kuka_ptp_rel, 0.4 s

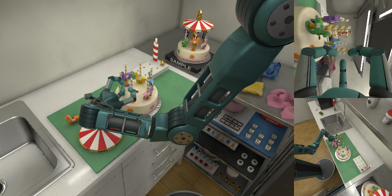R joints -40 13 88 -56 -98 118, 463 30 181, 28 -96 0, -46 -14 88, 27, tips 0 -22 136, 19 11 136, -19 11 136. Torso joints 829. Base. Camera -10 409 654, 52 -54 -66, -71 -70 2

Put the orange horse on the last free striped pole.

PTP_REL {A1 -2.76, A2 1.56, A3 -2.19, A4 -0.13, A5 -1.91, A6 2.08}
GRIP(27.6)
